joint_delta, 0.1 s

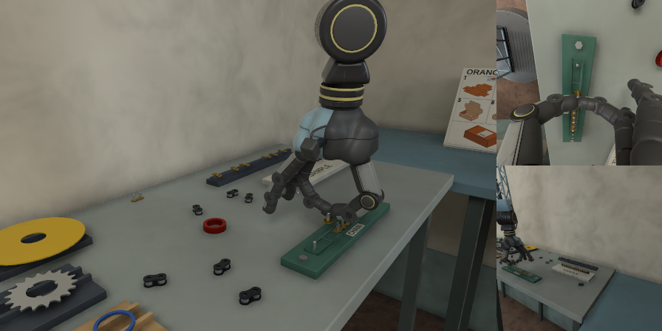R joints -14 33 -5 140 -28 5 33, 482 49 914, 7 -7 -100, 99 9 6, 0, tips 0 -13 158, 30 94 176, 0 7 160, -30 94 177. Torso joints 606. Camera 221 524 1159, 65 -70 -30, -74 -68 0

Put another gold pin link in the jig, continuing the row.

R484515484501507489512500t500504498i500501500m500494497r500500500
